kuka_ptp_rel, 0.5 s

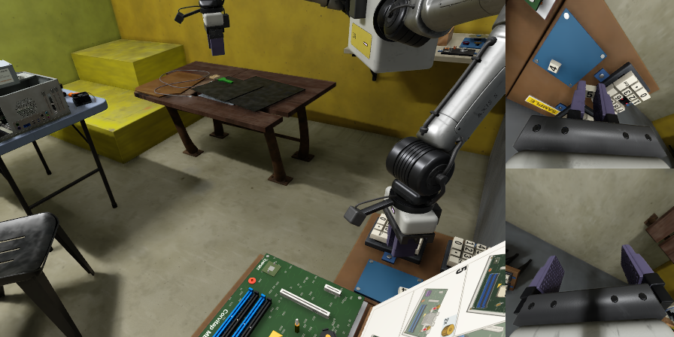R joints 103 10 -92 79 -78 92 59, 553 26 1088, 1 1 -100, 17 -99 -1, 94. L joints 21 114 -73 100 113 -40 -22, 200 694 862, 0 0 -100, -1 -100 0, 16. Torso joints 298. Base. Camera 449 1133 1338, 2 -84 -54, -100 3 -8

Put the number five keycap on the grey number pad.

L: PTP_REL {A1 -8.02, A2 3.01, A3 2.64, A4 5.18, A5 1.64, A6 5.80, A7 42.83}
L: GRIP(13.5)
